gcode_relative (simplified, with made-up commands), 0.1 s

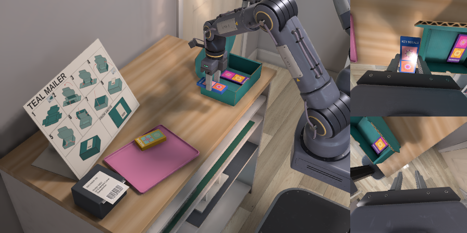R 578 -308 186, 0 25 -97, 86 -50 -12, 34. L 506 94 113, 0 0 -100, -1 -100 0, 47. Base. Camera -83 1233 1040, 42 -63 -65, -83 -55 0

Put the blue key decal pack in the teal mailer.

T2 G91 G1 X0.9 Y-25.1 Z0.4 A0.0 B0.0 C0.0 S44.8
